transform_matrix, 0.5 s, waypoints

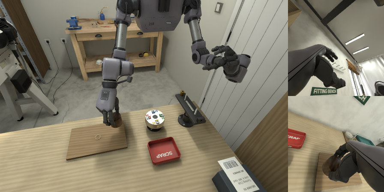R 580 -392 115, 3 10 -99, 87 -49 -2, 50, tips 14 14 124, 23 79 125, 5 79 125, -12 43 56, -28 40 51. L 591 17 351, 0 -100 0, -27 0 -96, 69, tips 15 -4 125, 24 -89 125, 5 -89 125, -11 -40 66, -27 -38 59. Base. Camera 1016 -390 600, -73 22 -65, 28 96 2
right matrix: 0.488 0.872 0.026 0.580 0.867 -0.488 0.097 -0.392 0.097 -0.025 -0.995 0.115; gripper: 0.050; thumb: 0.014 0.014 0.124; index: 0.023 0.079 0.125; middle: 0.005 0.079 0.125; ring: -0.012 0.043 0.056; little: -0.028 0.040 0.051
left matrix: -0.962 -0.271 -0.001 0.591 0.003 -0.004 -1.000 0.017 0.271 -0.962 0.004 0.351; gripper: 0.069; thumb: 0.015 -0.004 0.125; index: 0.024 -0.089 0.125; middle: 0.005 -0.089 0.125; ring: -0.011 -0.040 0.066; little: -0.027 -0.038 0.059
base: 0.000 0.000 0.000

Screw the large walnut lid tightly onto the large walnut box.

right matrix: 0.502 0.865 -0.008 0.572 0.865 -0.501 0.024 -0.409 0.017 -0.019 -1.000 0.073; gripper: 0.034; thumb: 0.018 0.046 0.116; index: 0.022 0.062 0.122; middle: 0.005 0.062 0.121
left matrix: -0.962 -0.271 -0.002 0.591 0.003 -0.004 -1.000 0.017 0.271 -0.962 0.004 0.350; gripper: 0.070; thumb: 0.015 -0.005 0.125; ring: -0.012 -0.040 0.065
